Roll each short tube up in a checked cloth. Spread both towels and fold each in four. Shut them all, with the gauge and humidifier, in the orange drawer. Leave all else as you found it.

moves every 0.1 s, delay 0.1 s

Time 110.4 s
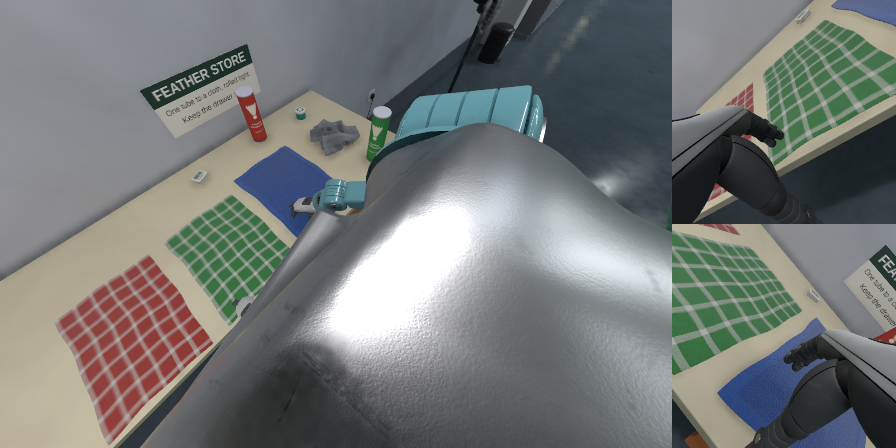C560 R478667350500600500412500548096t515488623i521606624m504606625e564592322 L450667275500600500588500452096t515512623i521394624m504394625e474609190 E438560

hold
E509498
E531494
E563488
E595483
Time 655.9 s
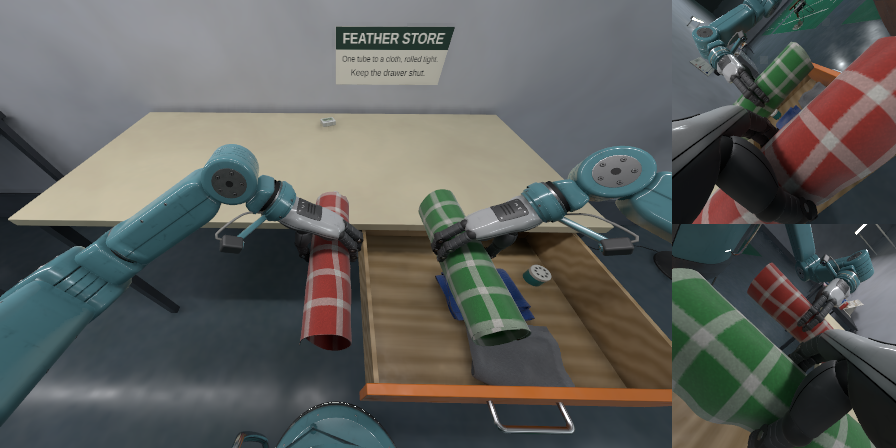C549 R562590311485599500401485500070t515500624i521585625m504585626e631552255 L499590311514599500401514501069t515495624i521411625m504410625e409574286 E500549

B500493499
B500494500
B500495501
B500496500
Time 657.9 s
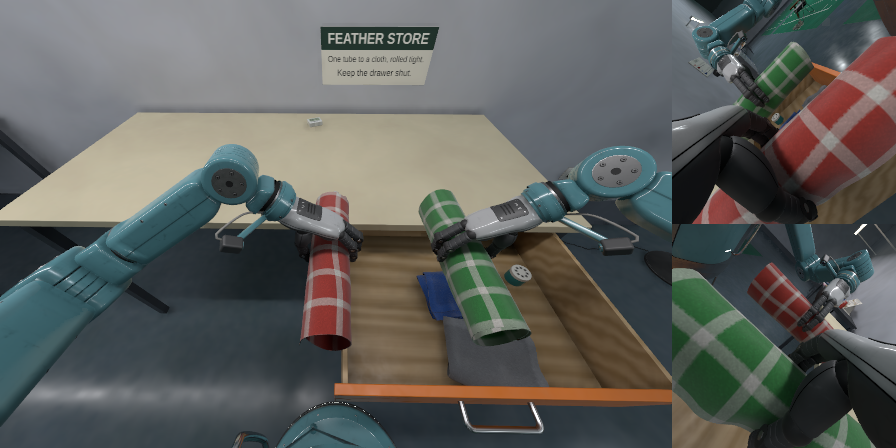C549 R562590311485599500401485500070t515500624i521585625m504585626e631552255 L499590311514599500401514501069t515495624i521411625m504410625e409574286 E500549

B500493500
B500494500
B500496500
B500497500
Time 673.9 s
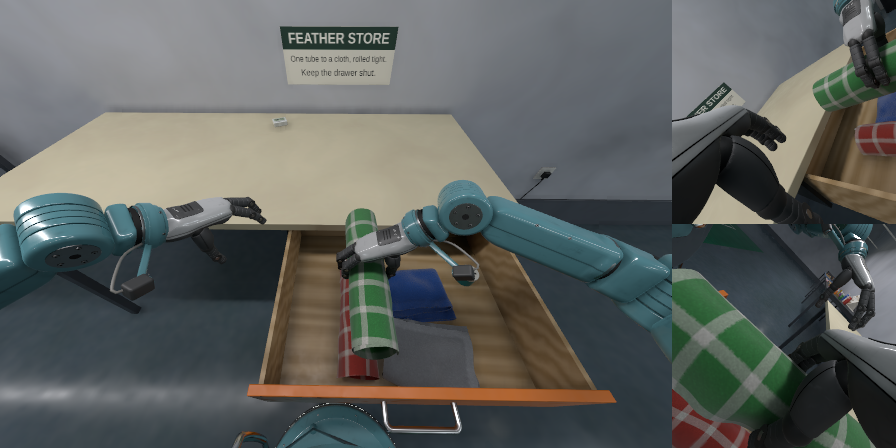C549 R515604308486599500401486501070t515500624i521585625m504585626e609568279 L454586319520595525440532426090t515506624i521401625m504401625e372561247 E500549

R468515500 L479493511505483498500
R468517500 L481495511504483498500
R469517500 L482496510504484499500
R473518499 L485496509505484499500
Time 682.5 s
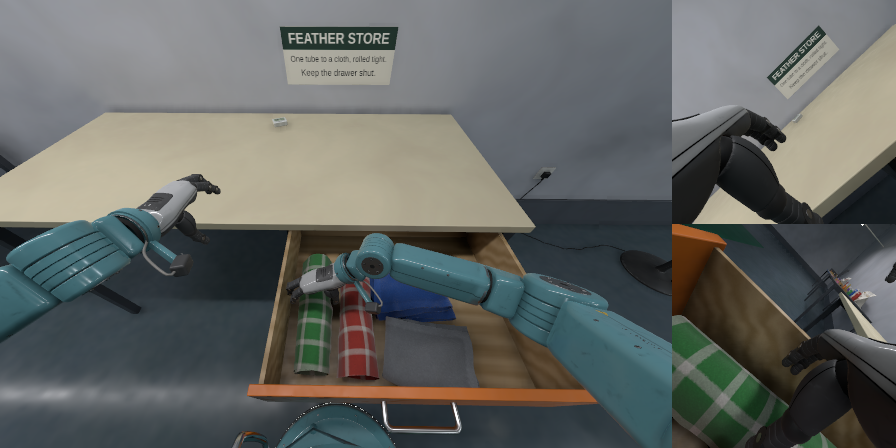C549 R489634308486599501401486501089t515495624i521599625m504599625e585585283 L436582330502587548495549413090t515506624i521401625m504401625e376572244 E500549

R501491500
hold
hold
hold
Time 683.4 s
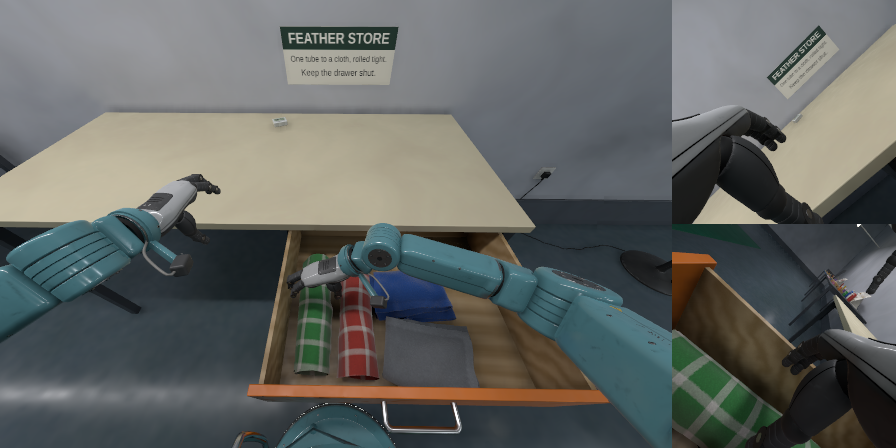C549 R491626308485599501401485503089t515495624i521599625m504599625e588582284 L436582330502587548495549413090t515506624i521401625m504401625e376572244 E500549

R522461504499505500500e522479503
R525465505500507500500i500499500m500499500
R529469507500511500500
R533472509500515500500t500501500
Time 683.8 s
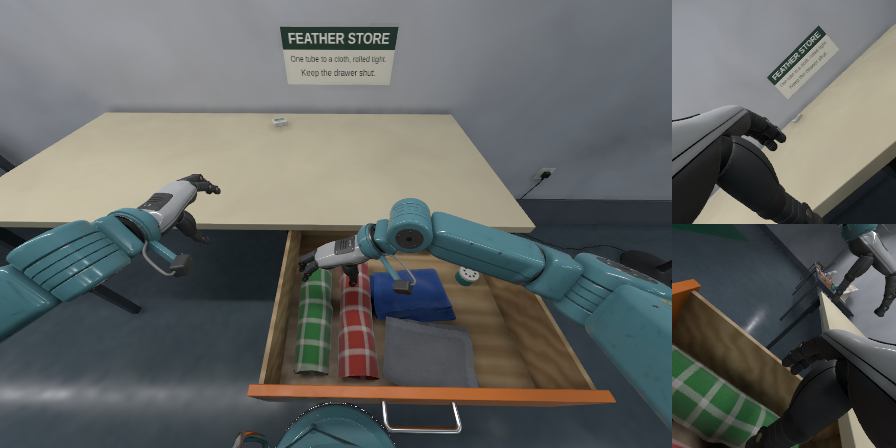C549 R500609310485599502402485511089t515495624i521599625m504599625e597574284 L436582330502587548495549413090t515506624i521401625m504401625e376572244 E500549

R536474512500516501500i500499500
R539475515500516501500
R542477517500516501500t500501500m500499500
R544479518500516501500m501500500
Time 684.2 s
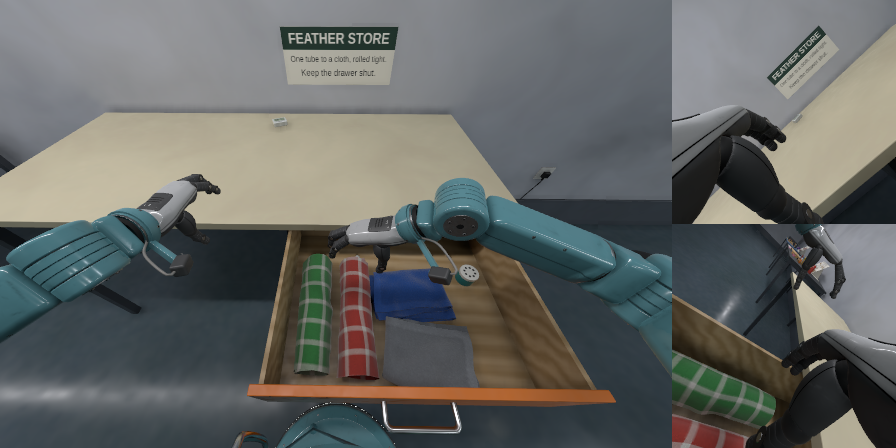C549 R515598315485599505407484533087t515496624i521597625m504598625e610568278 L436582330502587548495549413090t515506624i521401625m504401625e376572244 E500549

R544482519500516501500t500505501i500497501m500498500
R543484520501516500500t500501500i500499500m500499500
R541487521501516500500t500504500i500498500m500499500
R539489521500516500500t500500499i500500499m500498500
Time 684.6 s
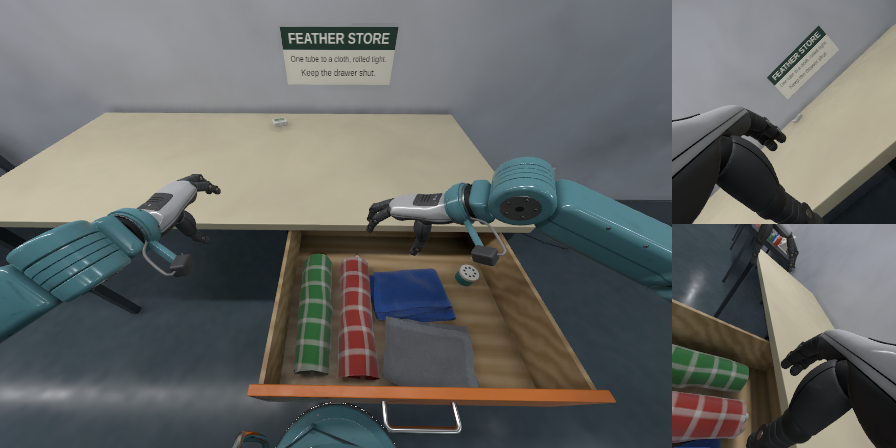C549 R533590323485598509418483554083t515499625i521596626m504597625e621561270 L436582330502587548495549413090t515506624i521401625m504401625e376572244 E500549

R537492520500517500500t500502500i500499500
R534493520500517500500t500499500m500498500
R532495520500517500500
R531495521500518500500t500501500e506491493
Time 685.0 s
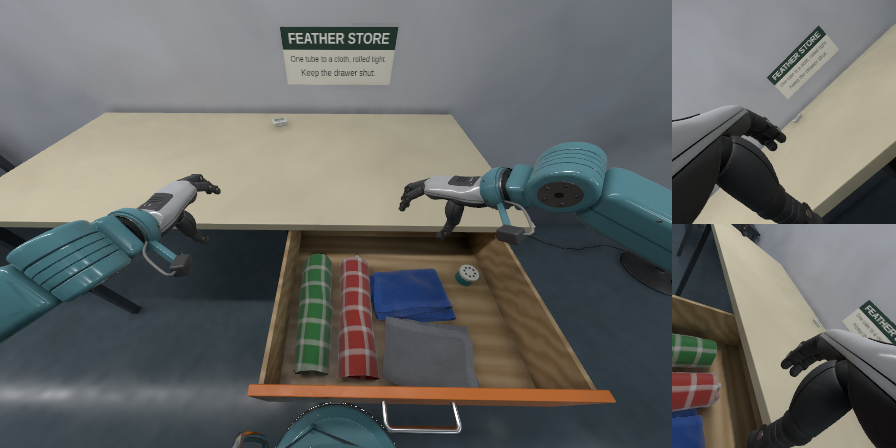C549 R549586332488598513434482573080t515500624i521595626m504595625e626556263 L436582330502587548495549413090t515506624i521401625m504401625e376572244 E500549

R531496522500518500500t500505500i500498500m500499500
R530496523501518500500t500502500i500499500m500498500
R529497524501518499500t500502500i500498500
R528497524500517499500t500499500m500498500
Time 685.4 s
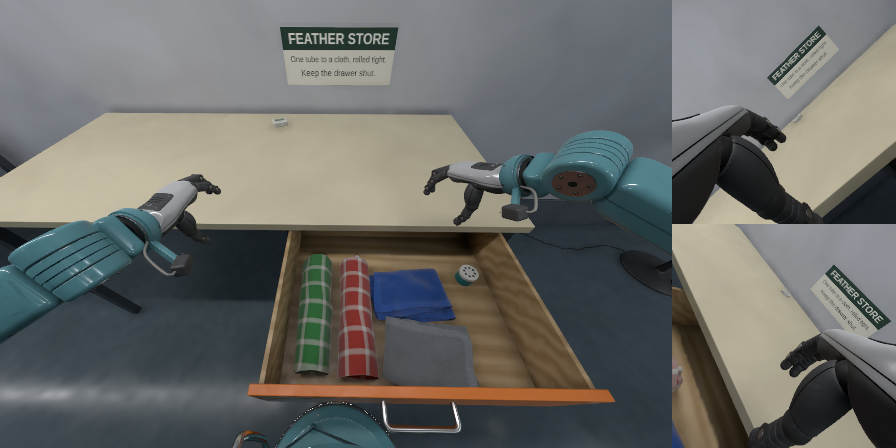C549 R563584341491598516455482588076t515502624i521593626m504594625e628554261 L436582331502587549495549413090t515506624i521401625m504401625e376572244 E500549

R524498522500515500500
R520499519500513500500i500499500
R515499514500511499500
R510499510501508500500
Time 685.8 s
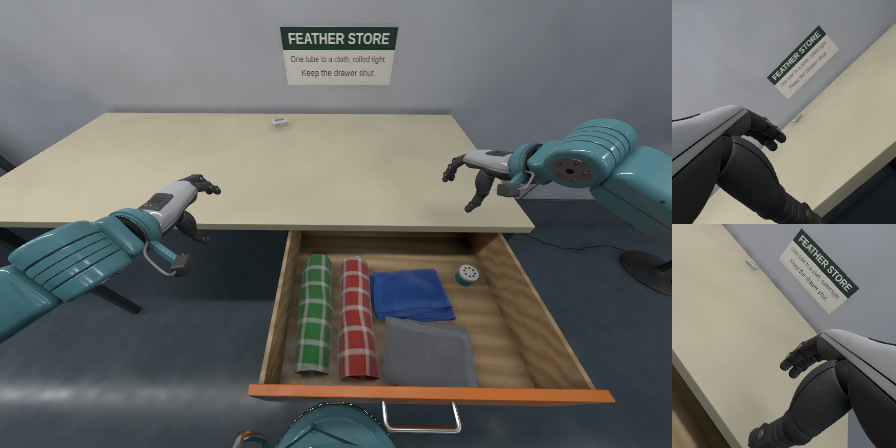C549 R574583351495598517476483595075t515502624i521592626m504592625e627554264 L436582330502587548495549413090t515506624i521401625m504401625e376572244 E500549

R505500505
hold
R500500500
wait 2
B500505500
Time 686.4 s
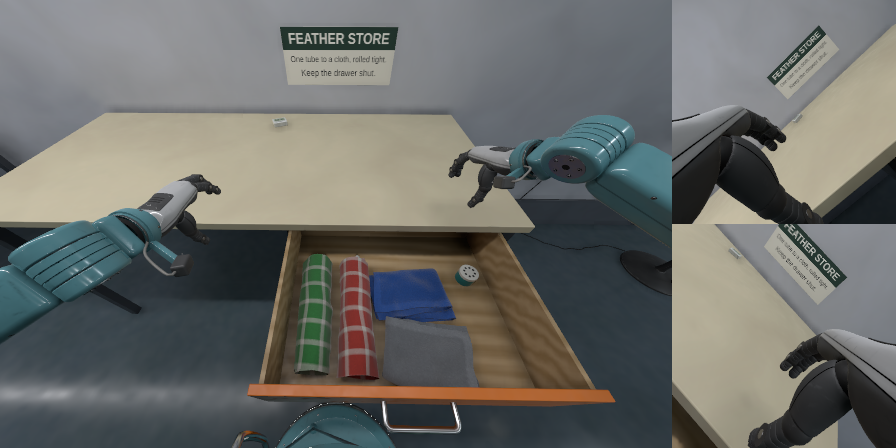C549 R576583354496598518483482597075t515502624i521592626m504592625e626555265 L436582330502587548495549413090t515506624i521401625m504401625e376572244 E500549

B500515500
B500525500
B500534500
B500543500
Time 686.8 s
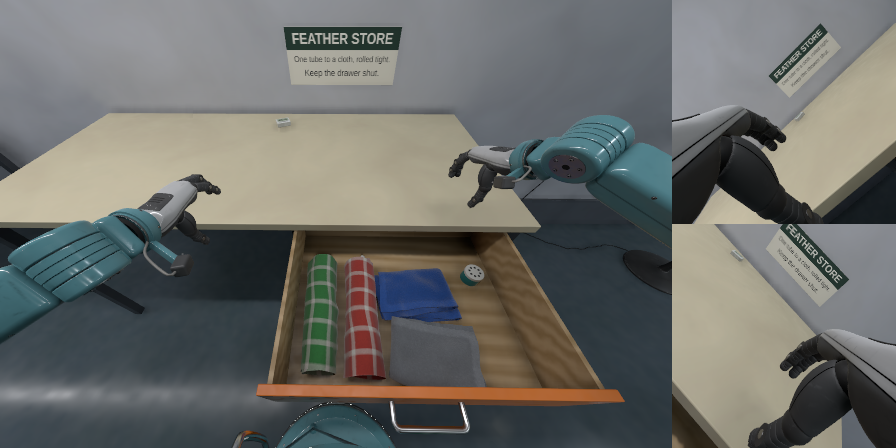C549 R576583354496598518483482597075t515502624i521592626m504592625e626555265 L436582330502587548495549413090t515506624i521401625m504401625e376572244 E500549

B500551501
B500556501
B499561500
B499564500
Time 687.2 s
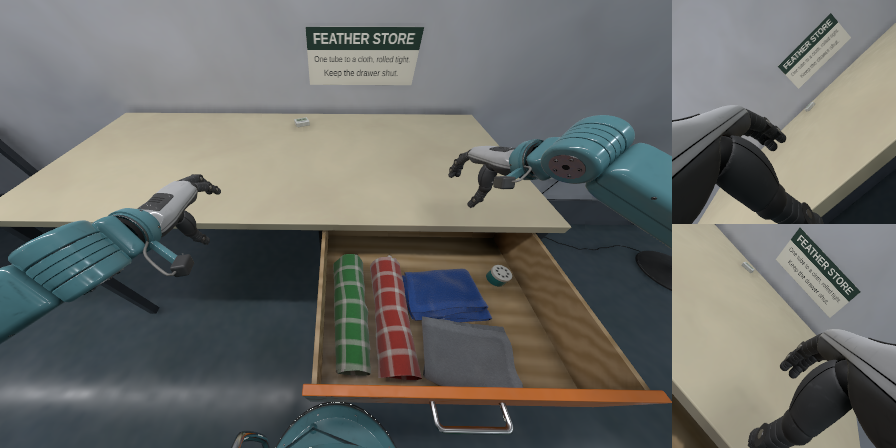C549 R576583353496598518483482597075t515502624i521592626m504592625e626555264 L436582330502587548495549413090t515506624i521401625m504401625e376572244 E500549

B500565500
B500565501
B500564501
R500500500 B500560500
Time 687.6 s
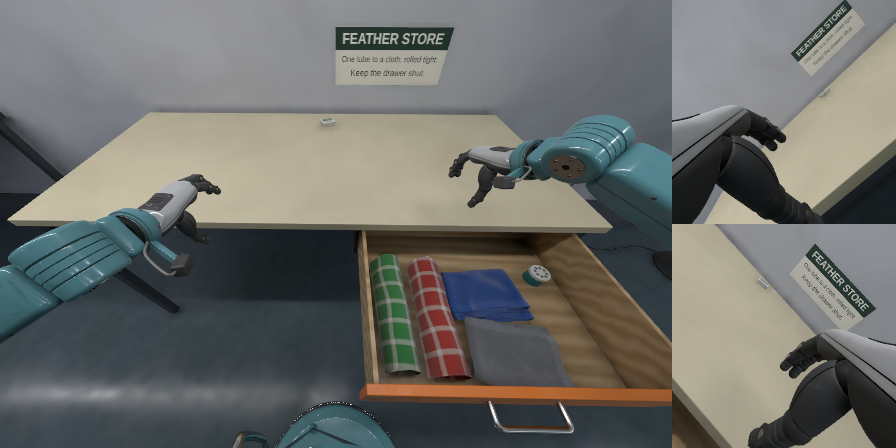C549 R576583353496598518483482597075t515502624i521592626m504592625e626555264 L436582330502587548495548413090t515506624i521401625m504401625e376572244 E500549

B500555500
B500550500
B500543500
B500534500
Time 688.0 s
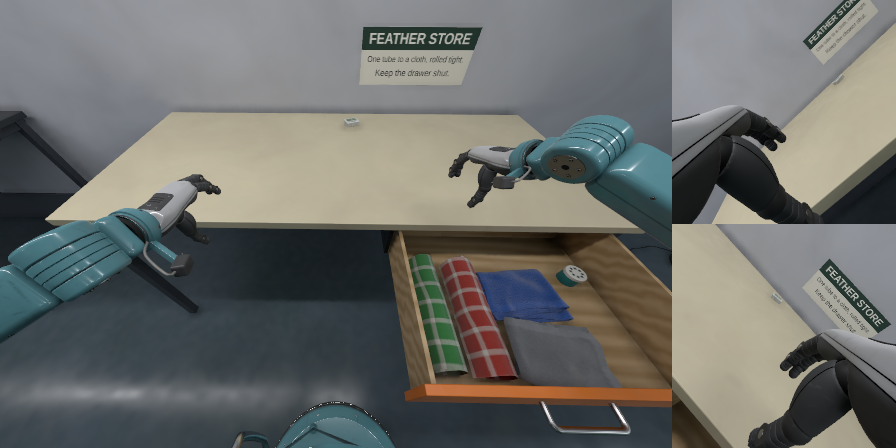C549 R576583354496598518483482597075t515502624i521592626m504592625e626555265 L436582330502587548495549413090t515506624i521401625m504401625e376572244 E500549

B499524500
B499514500
B501505501
B506500502
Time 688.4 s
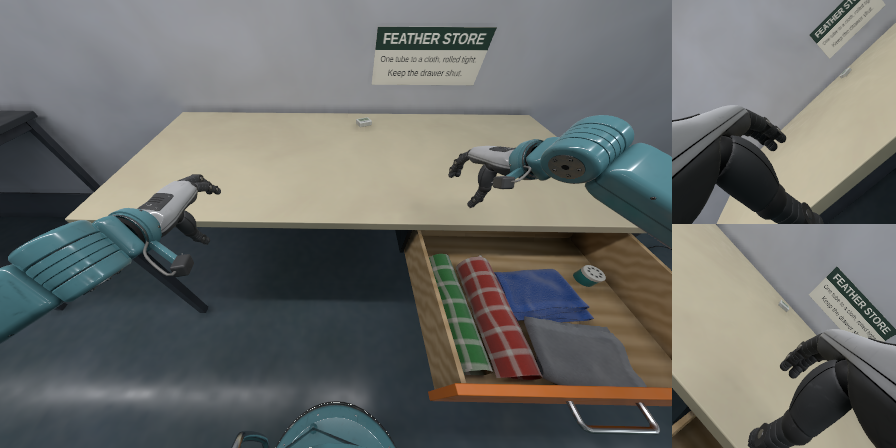C549 R576583354496598518483482597075t515502624i521592626m504592625e627555265 L437582331503587548495549413090t515506624i521401625m504401625e377572244 E500549

B514499505
B524499508
B534499511
B542500513
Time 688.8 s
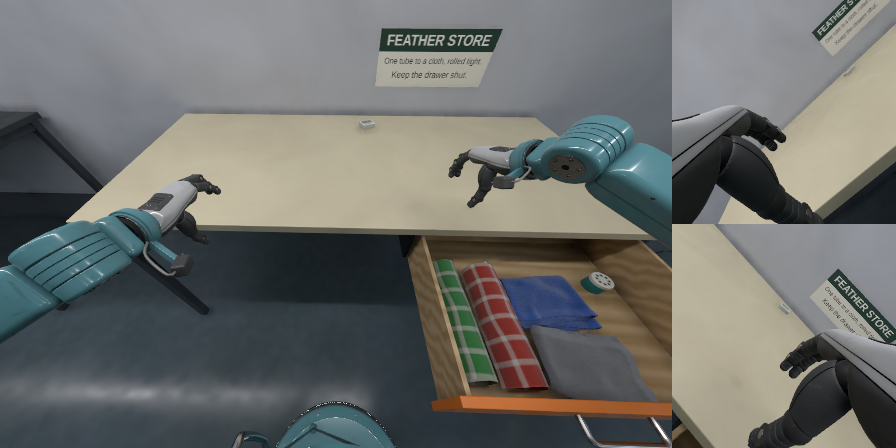C549 R576583354496598518483481597075t515502624i521592626m504592625e626555265 L436582331502587549495549413090t515506624i521401625m504401625e376572245 E500549

B549500516
B555499518
B560499519
B563499521
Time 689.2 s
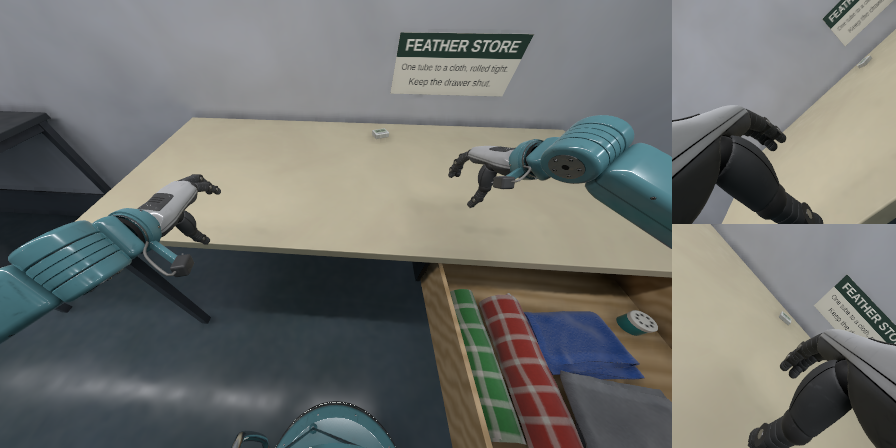C549 R576583354496598518483482597075t515502624i521592626m504592625e626555265 L436582331502587549495549413090t515506624i521401625m504401625e376572245 E500549

B565499522
B566499522
B566499521
B565499521
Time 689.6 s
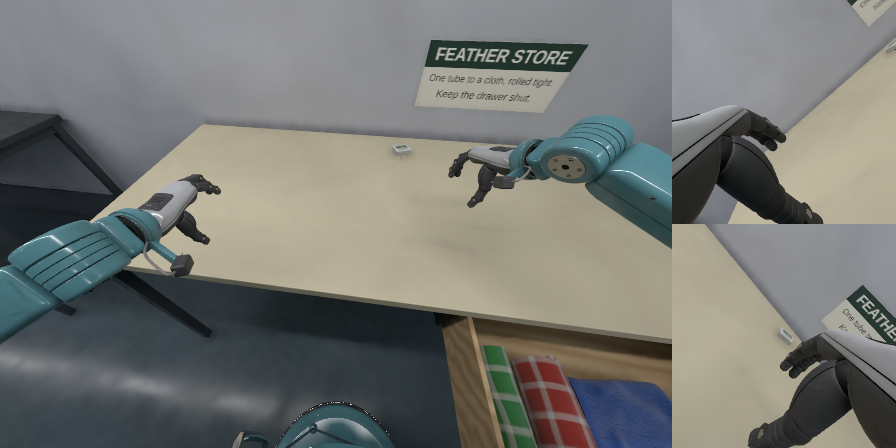C549 R576583354496598518483482597075t515502624i521592626m504592625e626555265 L436582330502587548495549413090t515506624i521401625m504401625e376572244 E500549

B561499520
B556499519
B551500517
B544500514
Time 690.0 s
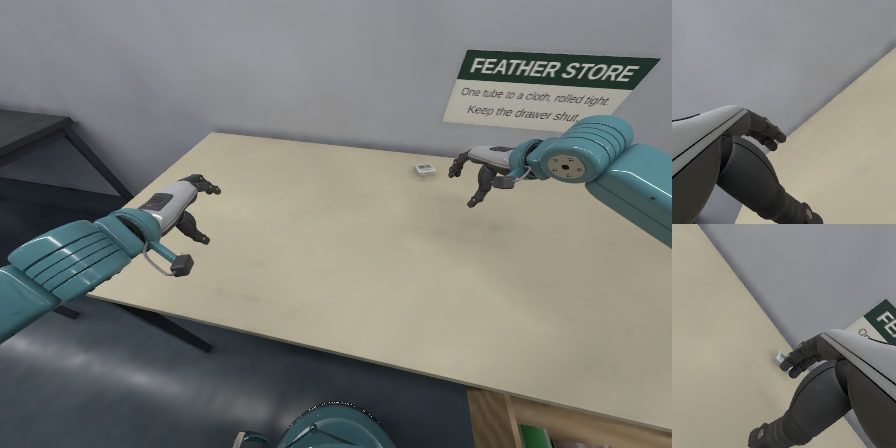C549 R576583353496598518483482597075t515502624i521592626m504592625e626555264 L436582330502587548495548413090t515506624i521401625m504401625e376572244 E500549

B536499512
B527499509
B518499506
B509500503
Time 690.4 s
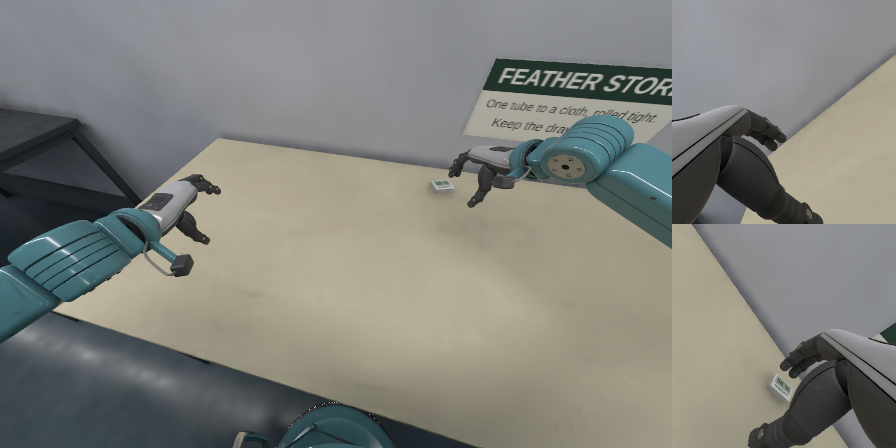C549 R576583353496598518483482597075t515502624i521592626m504592625e626555264 L436582330502588548495548413090t515506624i521401625m504401625e376572244 E500549

hold
hold
hold
hold
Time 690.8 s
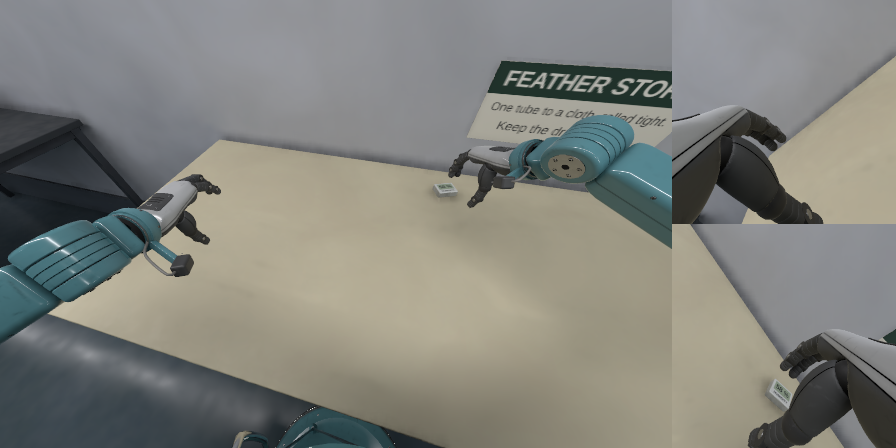C549 R576583354496598518483482597075t515502624i521592626m504592625e626555265 L436582331502587549495549413090t515506624i521401625m504401625e376572244 E500549

hold
hold
R503502511499500500500
R507505523498501499500i500501500
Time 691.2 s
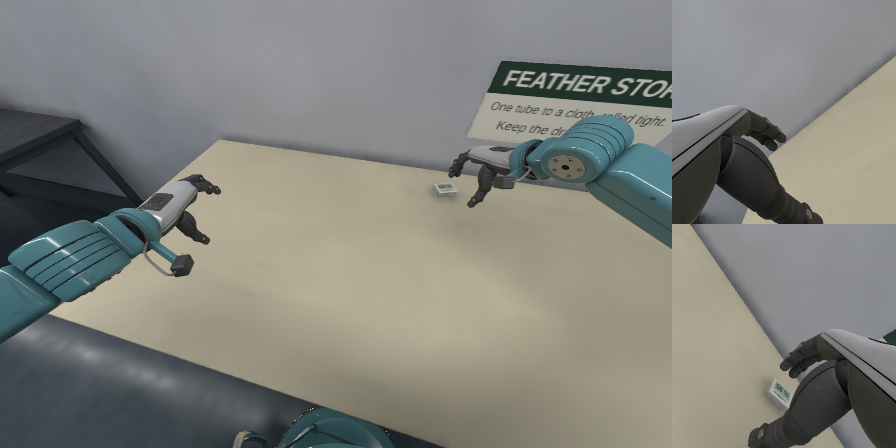C549 R576583354496598518483482597075t515502624i521592626m504592625e626555265 L436582330502587548495549413090t515506624i521401625m504401625e376572244 E500549

R510508534496501499500t500504500i500498500m500498500
R512510539496501499500t500501500i500499500m500499500
R511512539496501499500t500504500i500498500m500498500
R511514536496502499500t500501500i500501500m500499500
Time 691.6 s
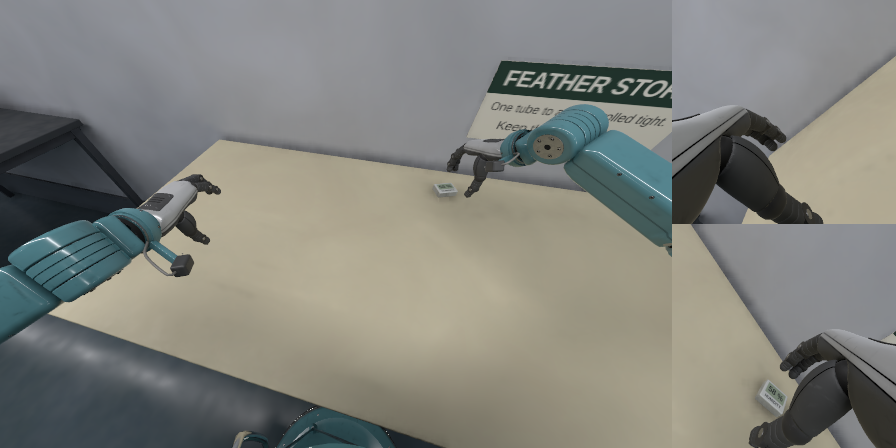C549 R580586366497599513484487598072t515504624i521591626m504591625e620557274 L436582330502587548495549413090t515506624i521401625m504401625e376572244 E500549

R509514531496501499500t500499500i500500499
R508516526497501499500t500499500i500499500
R506518522498501499500i500499500
R505519519499501499500
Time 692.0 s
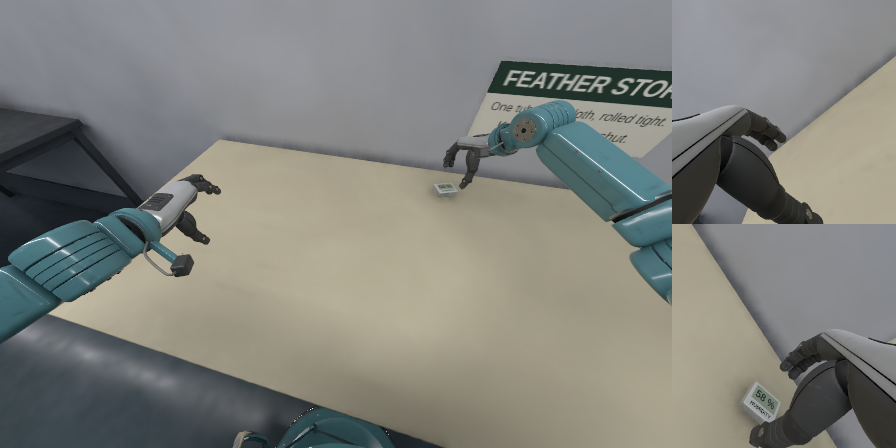C549 R584593379498600506485493599071t515504625i521590625m504590625e609557284 L436582330502587548495549413090t515506624i521401625m504401625e376572244 E500549

R504519515499501499500
R504518511499500499500
R502514507
R501509504
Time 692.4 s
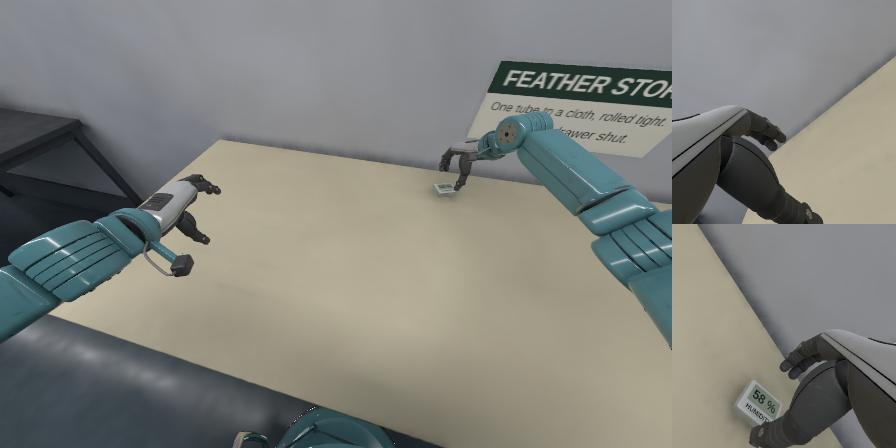C549 R586601386499600504486496599071t515504625i521590625m504590625e602558289 L436582330502587548495549413090t515506624i521401625m504401625e376572244 E500549

R500505502500501500500
hold
hold
hold
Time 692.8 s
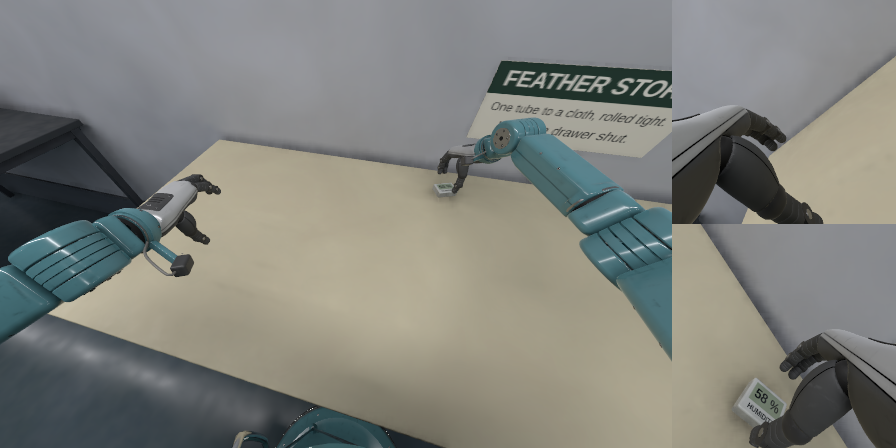C549 R586603387499600504486496599071t515504625i521590625m504590625e600558290 L436582330502587548495549413090t515506624i521401625m504401625e376572244 E500549

R501502500t500502500i500498500m500499500
R501505500t500507500i500495500m500498500
R500509500t500501500i500499500m500499500
R500511500t500505500i500496500m500497500
R500512501499499500500t500498500i500501500m500499500
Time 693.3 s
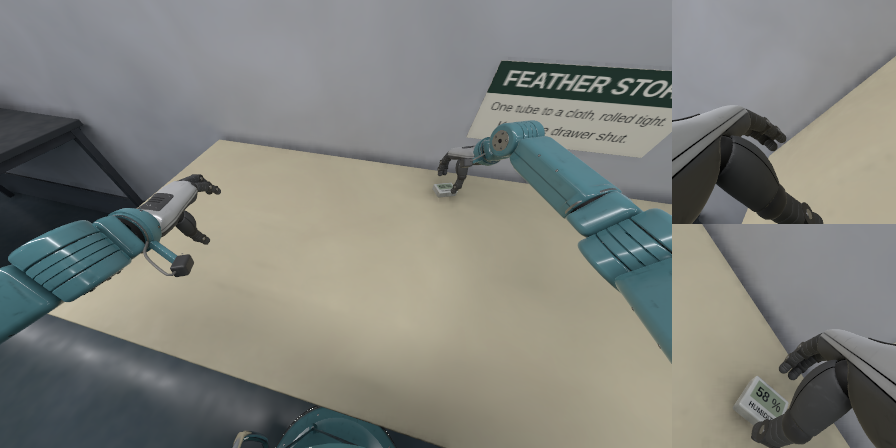C549 R587605387499600504486496599065t515508625i521587625m504589625e600559290 L436582330502587548495549413090t515506624i521401625m504401625e376572244 E500549

R500511501t500499500i501500500m500498500
R500510501i500501500
R501509500
R500507500
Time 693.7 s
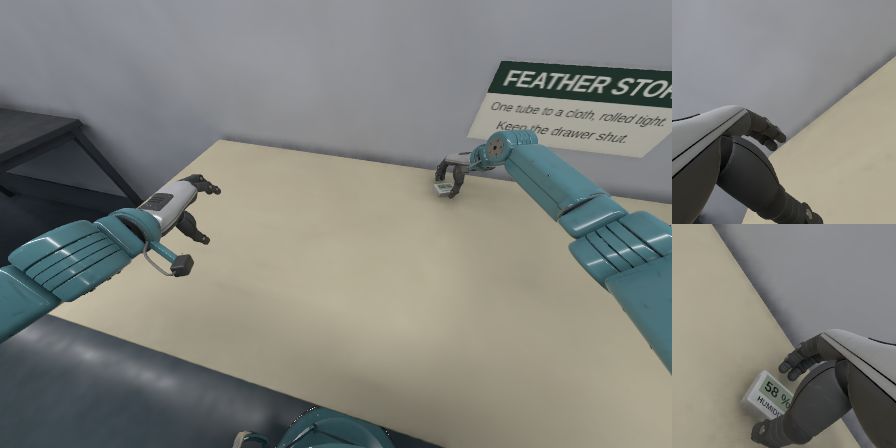C549 R587610387499600503485497599065t515507625i521587625m504587625e598561291 L436582330502587548495549413090t515506624i521401625m504401625e376572244 E500549

R500504500
R500502500
hold
hold
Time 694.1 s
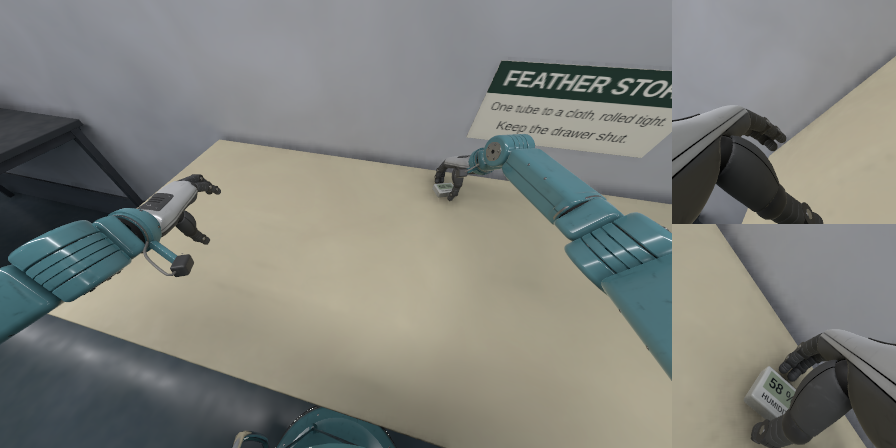C549 R587612387499600503485497599065t515507625i521587625m504587625e597561291 L436582330502587548495549413090t515506624i521401625m504401625e376572244 E500549

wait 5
Rt500505500i500494500m500494500
Rt500510500i500489500m500489500
Rt500511500i500488500m500488500
Rt500511500i500488500m500488500
Rt500510500i500495500m500495500
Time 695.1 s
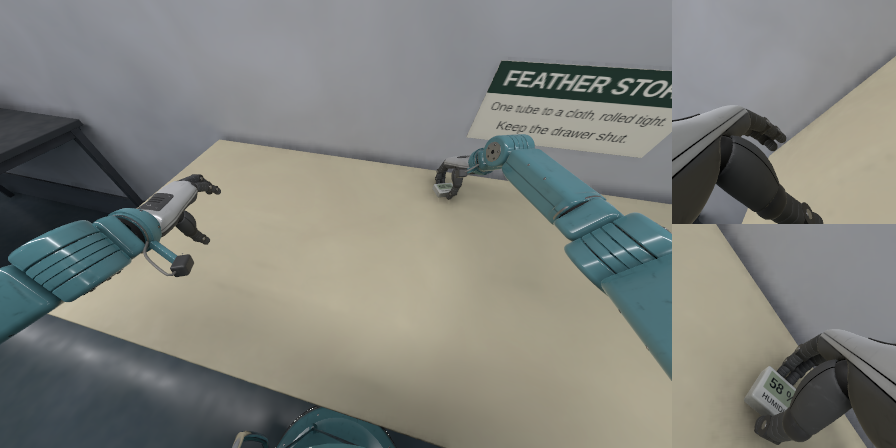C549 R587612387499600503485497599047t515515625i521577625m504577625e597561291 L436582330502587548495549413090t515506624i521401625m504401625e376572244 E500549

Rt500500499i500499500m500500499
Rt500507499i500496499m500498499
Rt501512497i500491498m500495498
Rt501515497i500490498
Rt501517497i500489498m500493499
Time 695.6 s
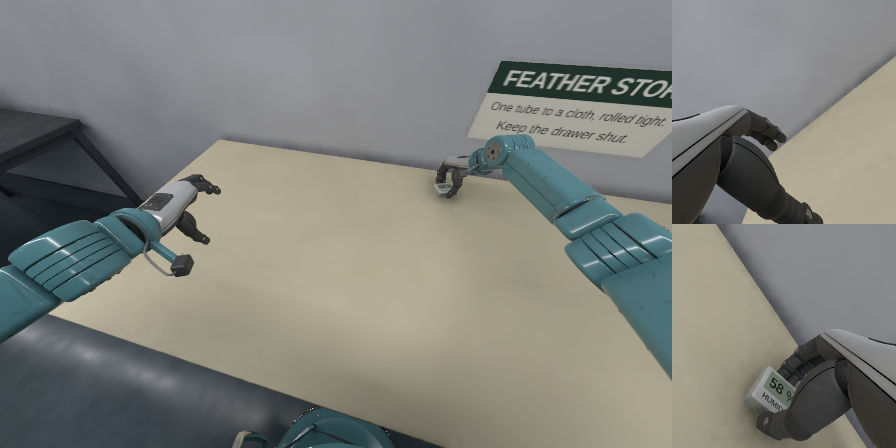C549 R587612387499600503485497599041t515517624i521573625m504574625e597561291 L436582330502587548495549413090t515506624i521401625m504401625e376572244 E500549

Rt501516497
hold
hold
R500496499
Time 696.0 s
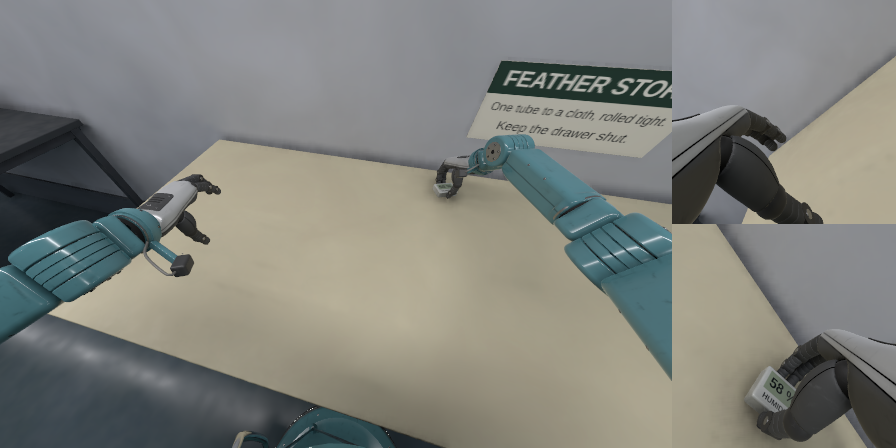C549 R587612387499600503485497599040t516518624i521573625m504573626e597561291 L436582330502587548495549413090t515506624i521401625m504401625e376572244 E500549

R499491499
R499486499
R499483499501501500500
R498483497
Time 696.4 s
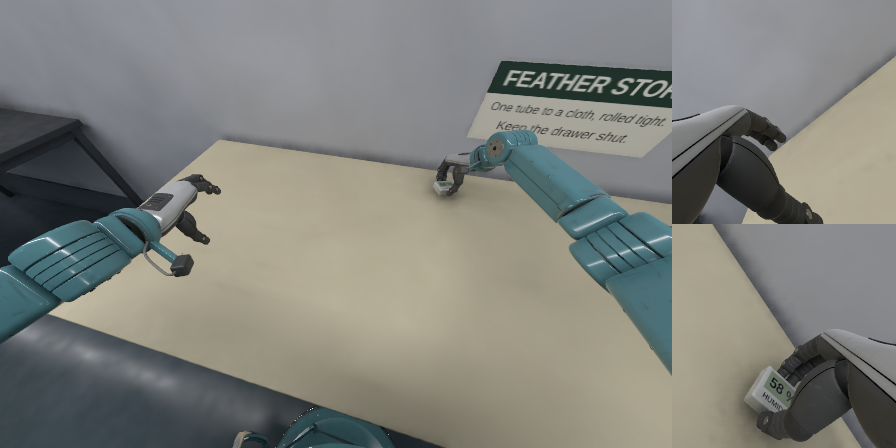C549 R586609387499600503485497599040t516518624i521573625m504573626e599561290 L436582330502587548495549413090t515506624i521401625m504401625e376572244 E500549

R495483495e509493497
R487483489500501500500e513494494
R478483482500502500500
R469486474499502500500
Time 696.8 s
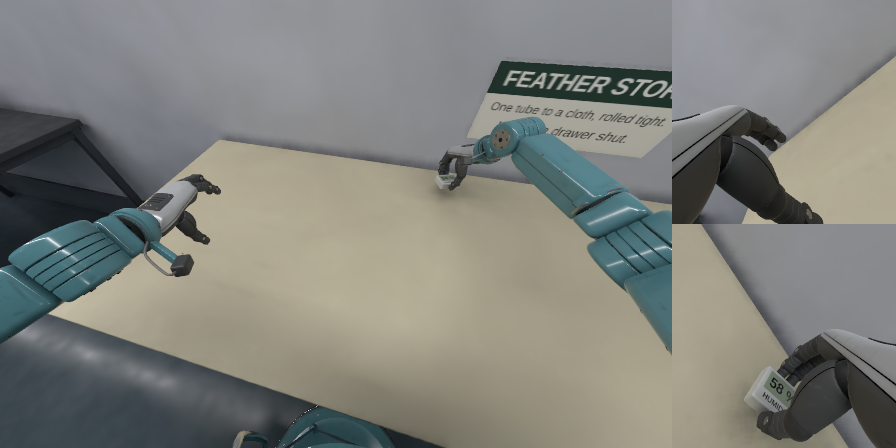C549 R584601385500600504487496599040t516518624i521573625m504573626e603558288 L436582331502587549495549413090t515506624i521401625m504401625e376572244 E500549

R464487471499502500500
R462491470500502500500
R462496471500502500500
R463499472499502500500
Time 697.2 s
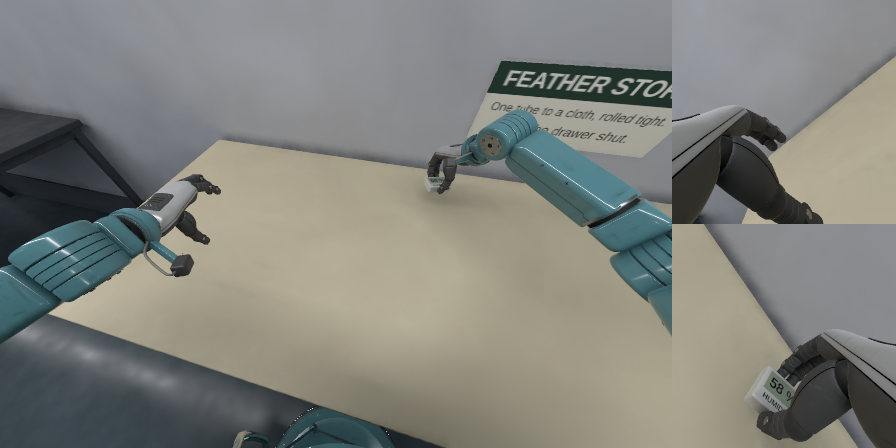C549 R569596373500600504490496599040t516518624i521573625m504573626e608560284 L436582330502587548495549413090t515506624i521401625m504401625e376572244 E500549

R464499474499502501500
R464500474500502501500
R464500474500502500500
R463500474e489503507
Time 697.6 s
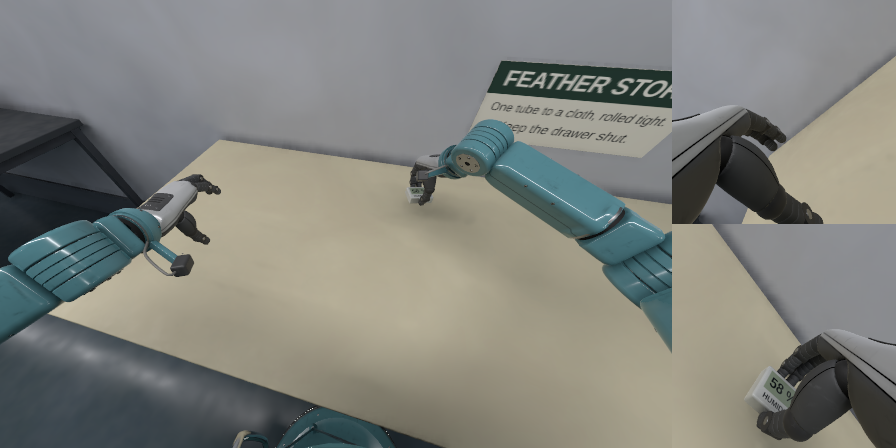C549 R554596361500600504493496600040t516518624i521573625m504573626e607563284 L436582330502587548495549413090t515506624i521401625m504401625e376572244 E500549

R462500474499502500500
R462500474
R461500474499502500500
R460500474500502500500
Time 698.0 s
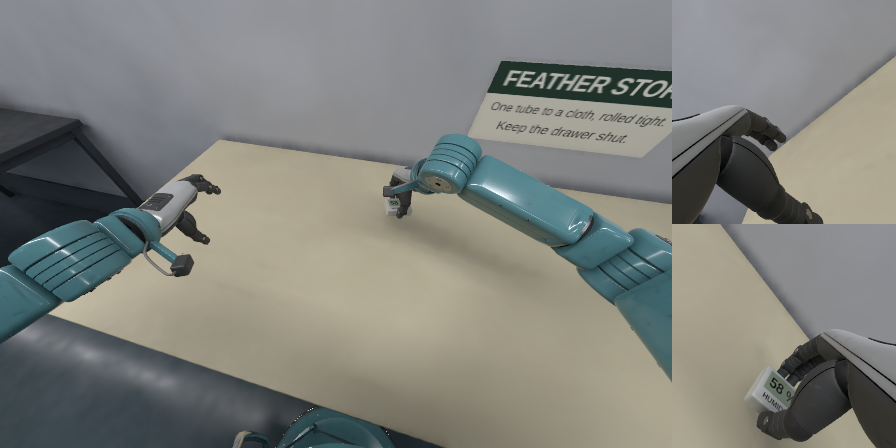C549 R538596350500600504496496600040t516518624i521573625m504573626e601565287 L436582331502587548495549413090t515506624i521401625m504401625e376572244 E500549

R460500474500502500500
R464500476
R468500479499501500500e475503510
R475500484e480501508
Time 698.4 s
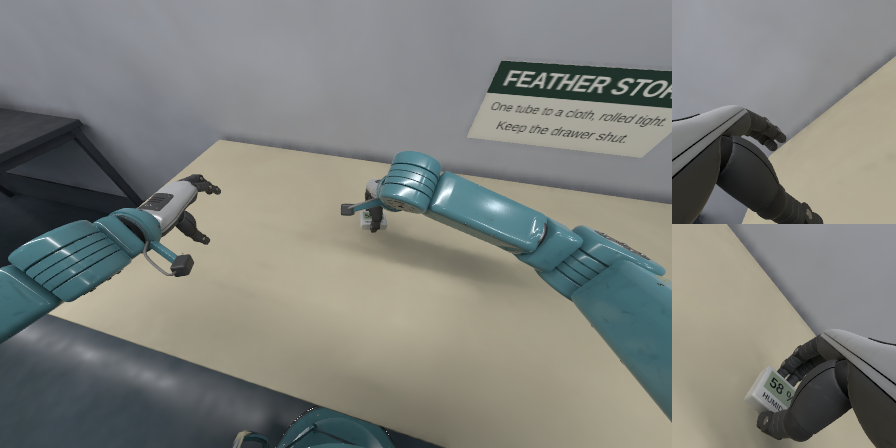C549 R522596339500600504499496600040t516518624i521573625m504573626e590568292 L436582330502587548495549413090t515506624i521401625m504401625e376572244 E500549

R483500489500501500500
R491500494
R497500498
hold
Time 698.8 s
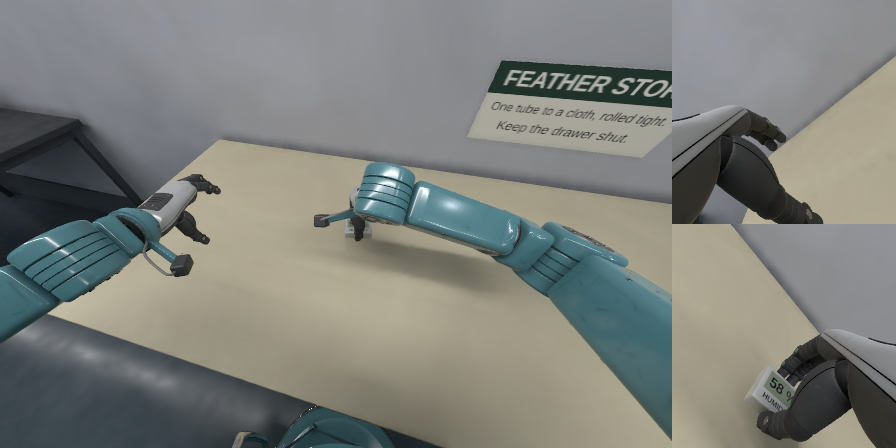C549 R514596334500600504500496600040t516518624i521573625m504573626e583569294 L436582330502587548495549413090t515506624i521401625m504401625e376572244 E500549

hold
B498500499
B491500498
B483499495
